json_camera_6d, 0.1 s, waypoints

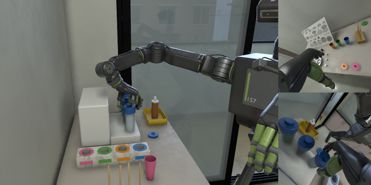R -46 71 1027, 1 95 32, 93 -13 35, 66, tips 15 6 124, 24 87 125, 7 87 126, -10 40 66, -22 39 59. L 279 130 481, 0 95 32, 79 -20 58, 96, tips 15 12 123, 21 -106 124, 4 -106 125, -13 -107 122, -28 -104 102. Base. Camera 553, 0 -95 -32
{"right": {"position": [-0.046, 0.071, 1.027], "rotation": [-0.370, -0.295, 0.881, 0.929, -0.130, 0.347], "gripper": 0.066, "thumb": [0.015, 0.006, 0.124], "index": [0.024, 0.087, 0.125], "middle": [0.007, 0.087, 0.126], "ring": [-0.010, 0.040, 0.066], "little": [-0.022, 0.039, 0.059]}, "left": {"position": [0.279, 0.130, 0.481], "rotation": [-0.613, -0.249, 0.750, 0.790, -0.198, 0.580], "gripper": 0.096, "thumb": [0.015, 0.012, 0.123], "index": [0.021, -0.106, 0.124], "middle": [0.004, -0.106, 0.125], "ring": [-0.013, -0.107, 0.122], "little": [-0.028, -0.104, 0.102]}, "base": [0.000, 0.000, 0.000]}

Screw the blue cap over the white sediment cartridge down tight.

{"right": {"position": [-0.046, 0.071, 1.026], "rotation": [-0.357, -0.297, 0.886, 0.934, -0.125, 0.334], "gripper": 0.054, "thumb": [0.015, 0.013, 0.124], "index": [0.024, 0.080, 0.125], "middle": [0.007, 0.080, 0.126], "ring": [-0.010, 0.041, 0.065], "little": [-0.022, 0.039, 0.059]}, "left": {"position": [0.280, 0.130, 0.481], "rotation": [-0.613, -0.250, 0.749, 0.790, -0.197, 0.581], "gripper": 0.096, "thumb": [0.015, 0.012, 0.123], "index": [0.021, -0.106, 0.124], "middle": [0.004, -0.106, 0.125], "ring": [-0.013, -0.107, 0.122], "little": [-0.028, -0.104, 0.102]}, "base": [0.000, 0.000, 0.000]}
